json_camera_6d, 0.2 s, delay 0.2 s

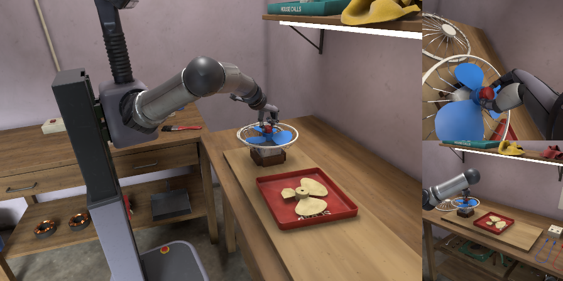R 209 -49 1036, 10 89 44, 86 -30 41, 14, tips 13 20 105, 13 58 106, 6 36 62, -8 34 55. Camera 588, -9 -89 -44
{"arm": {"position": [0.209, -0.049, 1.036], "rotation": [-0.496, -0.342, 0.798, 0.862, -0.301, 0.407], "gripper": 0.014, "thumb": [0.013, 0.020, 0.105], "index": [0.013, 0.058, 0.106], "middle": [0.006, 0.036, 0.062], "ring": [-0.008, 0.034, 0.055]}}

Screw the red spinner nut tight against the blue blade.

{"arm": {"position": [0.209, -0.048, 1.036], "rotation": [-0.129, -0.428, 0.895, 0.988, -0.137, 0.077], "gripper": 0.000, "thumb": [0.015, 0.041, 0.098], "index": [0.016, 0.037, 0.099], "middle": [0.006, 0.036, 0.057], "ring": [-0.008, 0.034, 0.052]}}
